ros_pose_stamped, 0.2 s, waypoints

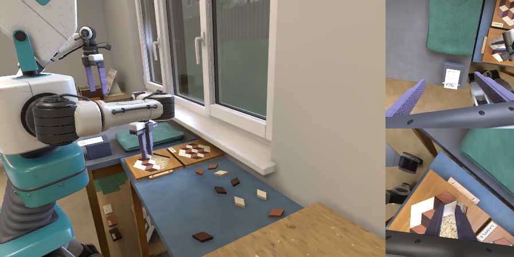R 456 70 31, 0 0 -100, 98 22 0, 28. L 400 347 316, 0 0 -100, 0 -100 0, 128. Base. Camera -97 -848 505, 64 69 -33, 72 -69 -6
right_pose: {position: {x: 0.4560, y: 0.0696, z: 0.0306}, orientation: {x: 0.624, y: 0.781, z: 0.000, w: 0.000}}
right_gripper: {position: 0.0277}
left_pose: {position: {x: 0.3996, y: 0.3470, z: 0.3162}, orientation: {x: 1.000, y: 0.000, z: 0.000, w: 0.000}}
left_gripper: {position: 0.1280}
base: {forward: 0.0000, left: 0.0000, turn_left: 0.000}

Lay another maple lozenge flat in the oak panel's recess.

right_pose: {position: {x: 0.4557, y: 0.0699, z: 0.0310}, orientation: {x: 0.624, y: 0.782, z: 0.000, w: -0.001}}
right_gripper: {position: 0.0397}
left_pose: {position: {x: 0.3995, y: 0.3470, z: 0.3162}, orientation: {x: 1.000, y: 0.000, z: 0.000, w: 0.000}}
